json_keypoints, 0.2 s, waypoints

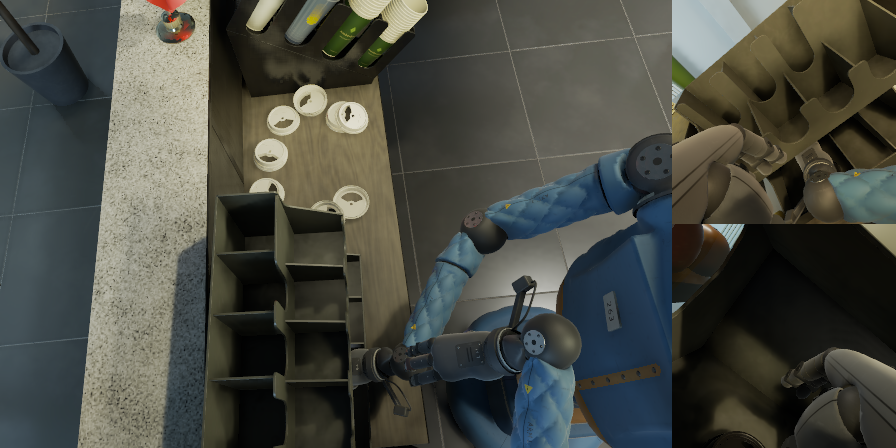R 656 -1 78, 37 -2 -93, 93 -4 37, 96, tips 17 -13 122, 29 106 124, 6 107 124, -18 107 121. L 432 4 349, 0 0 -100, -100 0 0, 96, tips 17 13 122, 29 -106 123, 6 -107 125, -18 -107 121. Camera 562 108 1230, 4 -38 -93, -99 8 -7
{"right": {"points": [611.9, 1.0, 189.7, 602.4, 1.2, 56.8, 710.0, -4.0, 99.7], "thumb": [16.7, -13.4, 121.6], "index": [29.1, 105.9, 123.5], "middle": [5.6, 106.7, 124.3], "ring": [-18.0, 107.2, 121.3]}, "left": {"points": [432.6, 3.7, 468.8, 374.3, 3.6, 349.0, 490.3, 3.7, 348.7], "thumb": [16.8, 12.6, 122.0], "index": [29.1, -106.0, 123.5], "middle": [5.6, -106.9, 124.6], "ring": [-18.0, -107.0, 121.0]}}

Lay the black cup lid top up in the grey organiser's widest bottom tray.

{"right": {"points": [581.1, 2.0, 205.4, 580.3, 2.3, 72.1, 684.9, -2.8, 122.0], "thumb": [16.6, -13.6, 121.3], "index": [29.6, 106.0, 123.5], "middle": [5.6, 106.9, 124.3], "ring": [-18.4, 107.1, 121.4]}, "left": {"points": [432.3, 3.5, 468.8, 374.2, 3.4, 348.9, 490.2, 3.6, 348.8]}}
